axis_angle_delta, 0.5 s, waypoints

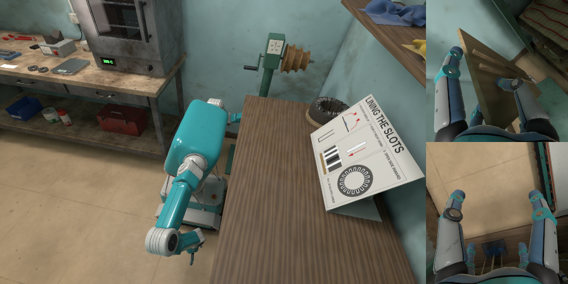R 103 -470 358, -25 1 -97, 86 45 -22, 126, tips 0 -73 123, 72 0 123, 0 72 123, -72 0 123. L 582 416 572, 79 6 -61, 0 -100 -9, 3, tips 0 5 122, 75 0 122, 0 -11 122, -88 0 115. Base. Camera 272 -837 1605, -11 70 -71, 98 19 3

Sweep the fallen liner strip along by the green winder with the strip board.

right position: 0.0 0.0 0.0; rotation: 0.23 -0.97 -0.05 0.1; thumb: 0.0 0.0 0.0; index: 0.0 0.0 0.0; middle: 0.0 0.0 0.0; ring: 0.0 0.0 0.0
left position: 5.6 0.5 -1.5; rotation: 0.06 -0.20 0.98 4.1; gripper: 0.0; thumb: 0.0 -2.2 -1.7; index: 0.0 0.0 0.0; middle: 0.0 3.5 -3.2; ring: 0.4 0.0 0.3
base: 0.0 0.0 0.0
